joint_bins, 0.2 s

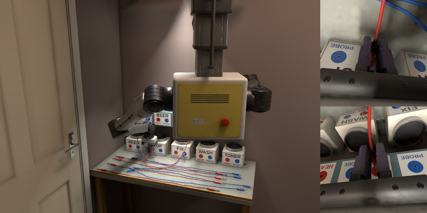R joints 92 12 -108 99 -98 74 -73, 478 16 263, 12 -4 -99, 30 95 -1, 13. L joints 41 40 -60 77 55 -70 14, 552 312 54, 12 -4 -99, 30 95 0, 13. Torso joints 537. Base. Camera -1231 137 838, 96 6 -26, 6 -100 -1

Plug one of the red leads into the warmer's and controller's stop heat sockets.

128 128 128 125 129 128 125 0 129 126 128 126 128 127 127 1 128 128 128 128
